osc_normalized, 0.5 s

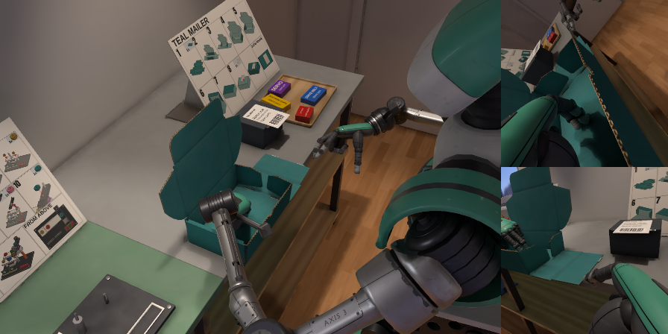R 374 -314 757, 3 76 -65, 97 13 20, 96, tips 15 -12 123, 24 102 125, 7 106 126, -10 40 67, -21 38 62. L 508 34 758, 25 -2 -97, -4 100 -3, 62, tips 15 -8 124, 23 -86 125, 6 -85 125, -10 -41 66, -21 -39 60. Base. Camera 84 734 1635, 36 -68 -64, -89 -46 -1

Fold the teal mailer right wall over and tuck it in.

[-0.023, 0.048, -0.293, 0.506, 0.076, -0.047, -1.00, 0.000, 0.000, 0.000, 0.000, 0.000, 0.000, 0.000, 0.000, 0.000, 0.000, -0.001, -0.006, 0.000, 0.000, 0.000, 0.000, 0.000, 0.000, 0.000, 0.000, 0.000, 0.02, 0.000, 0.000, 0.000, 0.000, 0.000, 0.000, 0.000, 0.000, 0.000, 0.000, 0.000, 0.000, 0.000, 0.000, 0.000, 0.000, 0.000, 0.000]
